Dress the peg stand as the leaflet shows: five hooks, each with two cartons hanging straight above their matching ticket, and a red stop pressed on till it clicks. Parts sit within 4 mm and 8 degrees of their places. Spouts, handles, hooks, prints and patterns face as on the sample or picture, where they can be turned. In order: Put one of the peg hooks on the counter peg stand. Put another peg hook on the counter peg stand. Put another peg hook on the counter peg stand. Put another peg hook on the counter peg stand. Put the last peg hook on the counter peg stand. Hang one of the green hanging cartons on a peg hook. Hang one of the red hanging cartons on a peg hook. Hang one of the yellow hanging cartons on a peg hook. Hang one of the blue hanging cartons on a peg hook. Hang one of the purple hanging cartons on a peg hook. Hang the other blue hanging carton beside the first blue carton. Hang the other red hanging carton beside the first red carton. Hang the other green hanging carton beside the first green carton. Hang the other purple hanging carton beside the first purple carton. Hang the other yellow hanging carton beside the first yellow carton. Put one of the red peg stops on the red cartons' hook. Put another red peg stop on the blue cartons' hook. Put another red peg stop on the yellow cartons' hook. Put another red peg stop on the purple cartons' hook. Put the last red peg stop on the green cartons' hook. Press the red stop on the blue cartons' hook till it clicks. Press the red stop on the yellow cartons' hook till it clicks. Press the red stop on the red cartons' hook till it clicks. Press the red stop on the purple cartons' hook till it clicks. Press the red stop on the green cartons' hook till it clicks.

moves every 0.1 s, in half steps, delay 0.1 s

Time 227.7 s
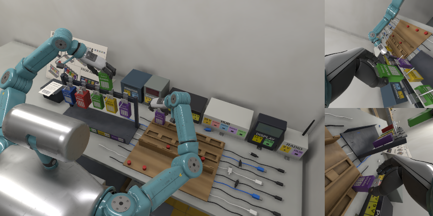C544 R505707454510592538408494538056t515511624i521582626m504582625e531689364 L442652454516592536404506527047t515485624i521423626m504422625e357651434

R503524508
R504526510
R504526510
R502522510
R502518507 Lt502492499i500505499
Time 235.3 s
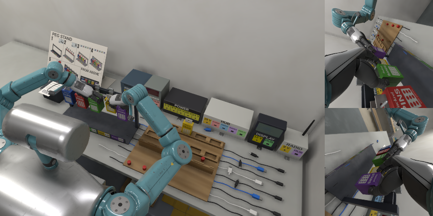C544 R460692443508591540406494533056t515511625i521582626m504582625e522683374 L423692456522591535408507538055t515489624i521418625m504418626e329675429

R493470479 L493468479
R498458470 L494460466499500501500
R511454466 L499462449496500501500e497474497
R539460468500498500500 L516474435493500504500
R572472475 L537496422487498507500
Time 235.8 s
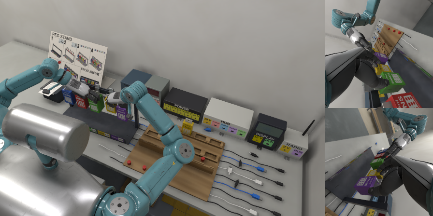C544 R462682435508591540406494533056t515511624i521582626m504582625e525679372 L423683445520592533407507537055t515489624i521418625m504418626e329670428

R599486481499498501500e552500452 L547510423485498510500
R611492485e551504447 L543516433486500509500
R607492487499498501500e544504451 L529512453490500504500
R595492489 L514506477
R572494492 L506502494
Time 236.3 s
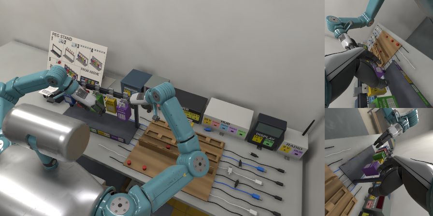C544 R489679431506592540405493531056t515511624i521582626m504582625e537680360 L431686430514596524407505536055t515489624i521418625m504418626e337668432

R542498496
R518500498
hold
hold
hold
B500496499
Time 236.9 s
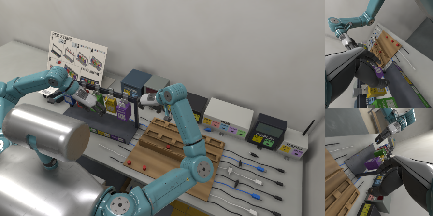C544 R495679430506592540405493531056t515511624i521582626m504582625e539680357 L431686430514596524407505536055t515489624i521418625m504418626e337668432

B502487498
B504474496
B505462493
L504500499 B506451491
B507444490
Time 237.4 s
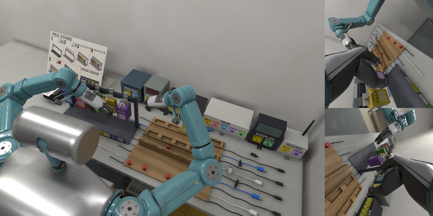C544 R508679425507592539406494533056t515511624i521582626m504582625e555680350 L446686426515596524407505537055t515489624i521418625m504418626e355668429

B507440490
B507440489
B507442490
B507448491
R499500501 B506457492
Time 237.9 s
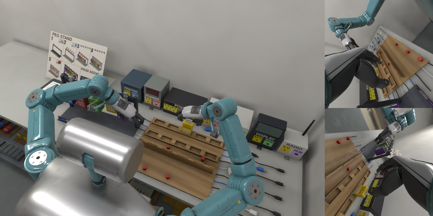C544 R544679411509592539407493536056t515511624i521582626m504582625e587680335 L481686415516596523409505541055t515489624i521418625m504418626e390668422

B504469494
B502482497
hold
hold
hold
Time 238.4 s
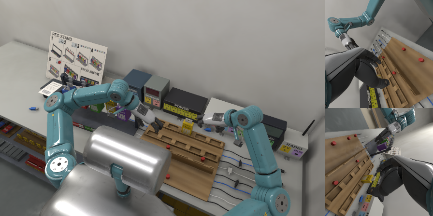C544 R557679406509592539408493538056t515511624i521582626m504582625e596680330 L494686410516596523409505542055t515489624i521418625m504418626e400668419

hold
hold
hold
hold
R495506511
R485514527
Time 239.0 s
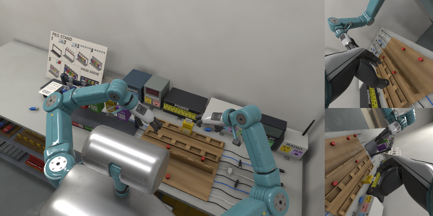C544 R556679406509592539408493538056t515511624i521582626m504582625e595680331 L493686410516596523409505542055t515489624i521418625m504418626e400668419

R473524551
R464534571
R458540584
R455542587
R458542584
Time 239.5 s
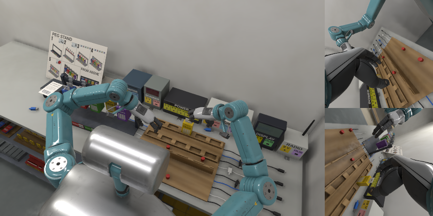C544 R548687423509592538408493538056t515511624i521582626m504582625e585681344 L494686410516596523409505542055t515489624i521418625m504418626e400668419

R463544573
R475548551500500500500
R486550531
R496550516
R499546507
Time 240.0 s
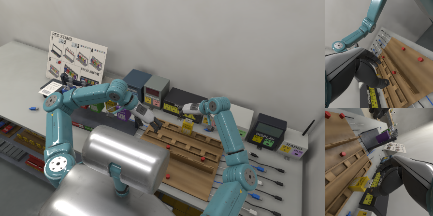C544 R541699437509592538408494538056t515511624i521582626m504582625e577685351 L494686410516596523409505542055t515489624i521418625m504418626e400668419

R501534501
R501518501
R500508500
hold
R500500500
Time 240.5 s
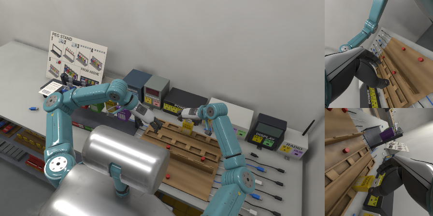C544 R541706438509592538408494537056t515511624i521582626m504582625e577688350 L494686410516596523409505542055t515489624i521418625m504418626e400668419

hold
hold
R501504501
R501508504
R502518507
R502524510
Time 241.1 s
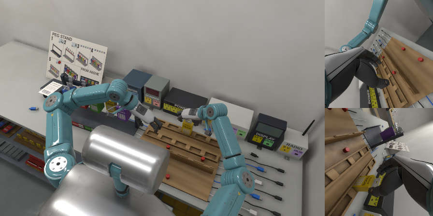C544 R541707439509592538408493538056t515511624i521582626m504582625e576689350 L494686410516596523409505542055t515489624i521418625m504418626e400668419

R502526510
R503526508
R503522508
R502518507
R500514506
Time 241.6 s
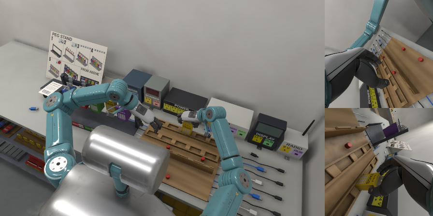C544 R542714441509592538408494538056t515511624i521582626m504582625e575691351 L494686410516596523409505542055t515489624i521418625m504418626e400668419

R500508503
R500504503
hold
R500500500
hold
Rt500503500i500498500m500497500
Rt500505500i500495500m500495500
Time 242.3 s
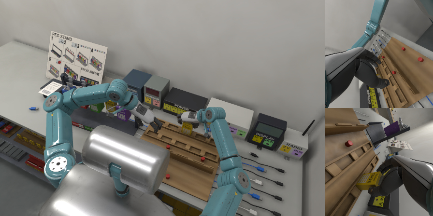C544 R542715442509592538408494538055t515511624i521582626m504582625e574692351 L494686410516596523409505542055t515489624i521418625m504418626e400668419

Rt500505500
Rt500505500i500495500m500495500
Rt500501500i500499500m501500500
Rt500505500i500497500m500499500
Rt500509499i500496499m500498499
hold
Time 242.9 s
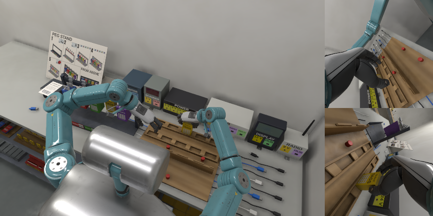C544 R542715442509592538408494538049t515514624i521578626m504578625e574692351 L494686410516596523409505542055t515489624i521418625m504418626e400668419

Ri500494499m500496499
hold
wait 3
R497500500
hold
hold
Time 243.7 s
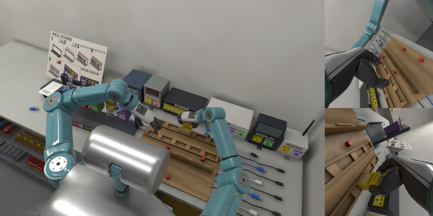C544 R542715442509592538408494538048t515515624i521577625m504578625e574692351 L494686410516596523409505542055t515489624i521418625m504418626e400668419

hold
R500494500 L507508490499500501500t500494500i500506500m500506500
R500486500 L518520476494500503500t500488500i500511500m500512500
R500472500e503478503 L533538454490500507500t500488500i500512500m500513500
R501456499 L546550438487500510500t500489500i500512500m500512500
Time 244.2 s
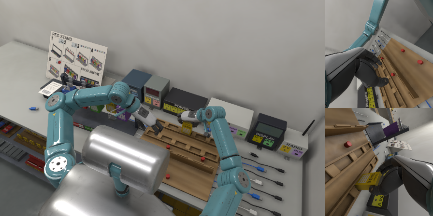C544 R542712442509592538408494537048t515515624i521577625m504578625e574690351 L497691405513597519409504542036t515479624i521428625m504428626e404669421

R507438490 L553558428485498510500t500491500i500505500m500506500
R510426479500502500500 L555562426483498509500t500498500i500505500m500504500
R520422456500504500500 L557564424485500510500t500497500
R530426434500508500500 L554562424485500510500m500502499
R537434419500510500500t501509500m500497500 L547562434486500509500t500494499i500504499m500503499e569522500
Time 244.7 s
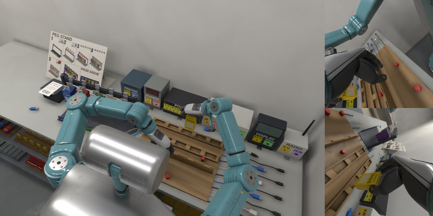C544 R546693433511592538409494540048t515515624i521577625m504578625e581683347 L511707385503600505409501541021t515472624i521436625m504436626e425674424

R538436414500510500500 L537560450489500506500t500499500i500501500m500501500
R537436413500510500500 L524556470t500499500
R537440416499510501500 L511550486497500500500m500499500
R531450430497508500500 L501536496
R523462450497506500500e525478466 L500520500
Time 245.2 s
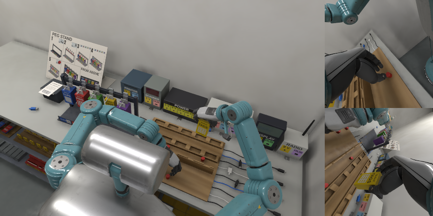C544 R555678411514592537413494549048t516515625i521577625m504578625e593678334 L516721377500600500409500541018t515470624i521437625m504437625e432681423

R512478473 L499508501
R505492489
R501498499500500500500
hold
L500500500
hold
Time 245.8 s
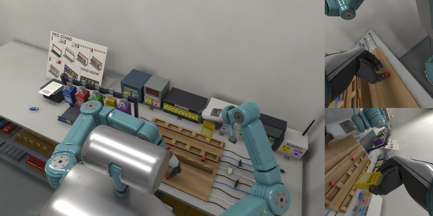C544 R557675407515592537414494550048t516515625i521577625m504578625e595676331 L516722377500600500409500541018t515470624i521437625m504436625e432682423

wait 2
L500506500
L500514500
L500522500
L499528501500498503500
L499530501
L500528500500500500500
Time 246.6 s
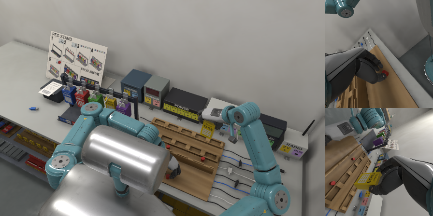C544 R557675407515592537414494550048t516515625i521577625m504578625e595676331 L516727377499600500408499540018t515470624i521437625m504436625e432685422

L501518499
L500512500
hold
hold
hold
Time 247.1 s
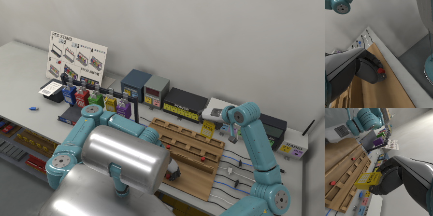C544 R557675407515592537414494550048t516515625i521577625m504578625e595676331 L516731377500600500409500540018t515470624i521437625m504436625e431687422

hold
Lt500498500i500503500m500502500
Lt500495500i500505500m500505500
Li500505500
Lt500496500i500505500m500505500
Lt500499500i500501500m501500500
Lt500495498i499503498m500501499
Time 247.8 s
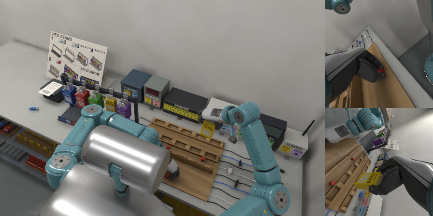C544 R557675407515592537414494550048t516515625i521577625m504578625e595676331 L516730377500600500409500540011t515467625i522441626m504441626e431687422

Lt501491497i499505498m500502499
Lt501489496i499507497m500503498
Lt501490497
Lm500504499
Lm500503499
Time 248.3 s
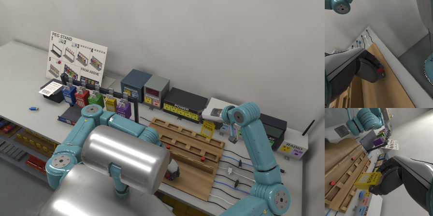C544 R557675407515592537414494550048t516515625i521577625m504578625e595676331 L516731377500600500409500540009t515466624i521441625m504441625e431687422

hold
hold
L500494500
L500486500
L500472500
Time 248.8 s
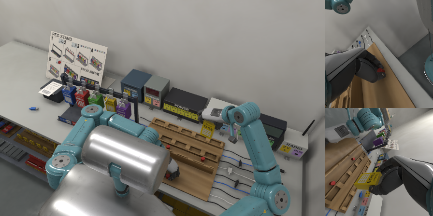C544 R557675407515592537414494550048t516515625i521577625m504578625e595676331 L516730377500600500408500540009t515466624i521441625m504441625e431686422

L500456500
L499434501501500499500
L496422507503500497500e499448504
R499500499 L489424523510502493500
L481434540518504487500
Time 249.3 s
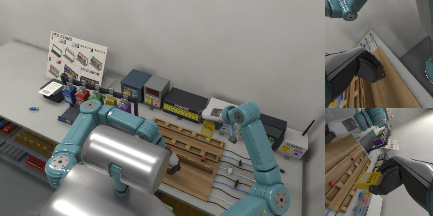C544 R557675407514592537414494550048t516515625i521577625m504578625e595676331 L516714379502600502409501541009t515466624i521441625m504441625e430676423

L473448554524506481500
L469460561528506477500
L466466567529506475500
L464468568532506475500
L464468568532506475500
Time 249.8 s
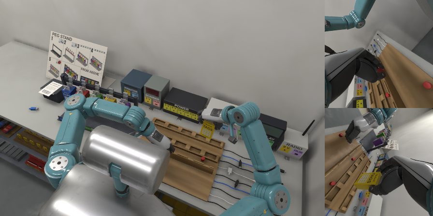C544 R557675407514592537414494550048t516515625i521577625m504578625e595676331 L509702395521595525412508546009t515466624i521441625m504441625e411674422

L466466567531506477500
L467468568531506477500
L469470567531506477500
L470474560527504478500
L475478549521504481500
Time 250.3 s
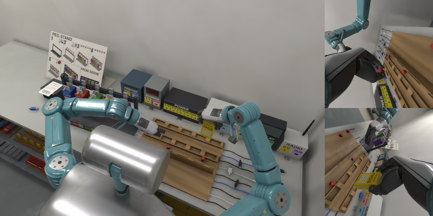C544 R557675407514592537414494550048t516515625i521577625m504578625e595676331 L501693414543577547417513554009t515466624i521441625m504441625e391676416

L485486530514502488500
L495494514e487494493
hold
hold
L500502500500500500500
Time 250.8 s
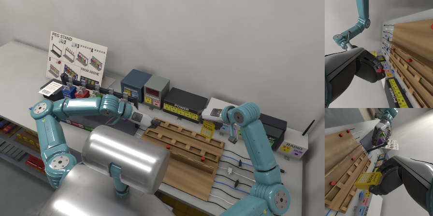C544 R557675407515592537414494550048t516515625i521577625m504578625e595676331 L498690420549570553418514556009t515466624i521441625m504441625e387676414

hold
B500501501
B497502508
B493505521
B488509536
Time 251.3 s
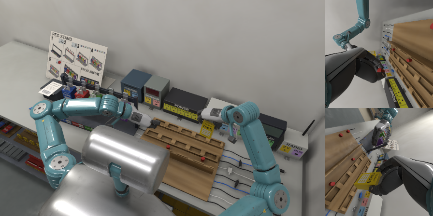C544 R555675408514592537413494548048t516515625i521577625m504578625e593676334 L496690420548570554418514555009t515466624i521441625m504441625e382676411

L496498499 B483512550
B479514560
B477516567
B476517570
B476516570
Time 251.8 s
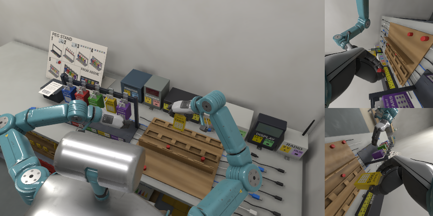C544 R518675418506592539404494529048t516515625i521577625m504578625e569676355 L458690417535570563408514536009t515466624i521441625m504441625e347676382

R500500500 B477515566
B479513559
B483511549
B488509536
B493505521
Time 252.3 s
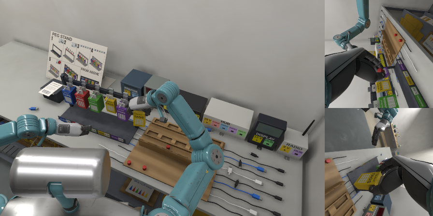C544 R478675419497592539400494507048t516515625i521577625m504578625e544676369 L420690405521569569402515515009t515466624i521441625m504441625e321676349

B498502508
hold
hold
hold
hold
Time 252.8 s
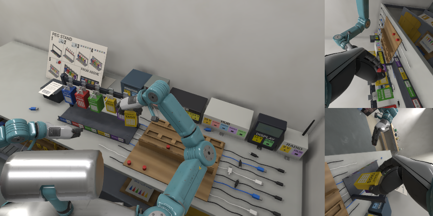C544 R474675420496592539400494504048t516515625i521577625m504578625e543676370 L416690403519570569402514512009t515466624i521441625m504441625e320676347

R493502502500502500500 L497500509504500499500
R483506506500504500500 L492500520510502498500
R465512513500506500500 L482500536520504497500
R452518521501510499500 L475498551528504494500
R440524525501514499500 L473498563534504494500
